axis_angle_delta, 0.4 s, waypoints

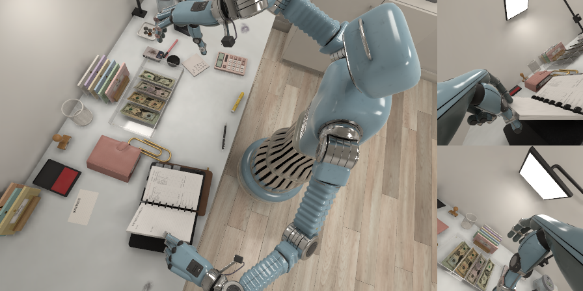R 604 59 1176, 0 0 -100, 100 0 0, 108, tips 16 23 126, 25 155 127, 7 155 127, -11 156 122, -28 156 103. L 433 585 890, 33 -14 -94, -91 22 -35, 22, tips 16 -57 128, 16 -121 127, 7 -70 81, -9 -63 72, -21 -60 62. Camera 392 504 1700, 2 -33 -94, -94 -32 9

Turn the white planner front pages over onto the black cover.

right position: 0.0 -0.1 0.0
left position: -0.4 3.1 -5.1; rotation: -0.71 -0.32 0.63 12.1; gripper: 1.7; thumb: 0.0 -0.3 0.0; index: 0.0 0.4 0.0; middle: 0.1 0.1 -0.4; ring: 0.0 0.0 -0.6; little: 0.1 0.0 -0.4
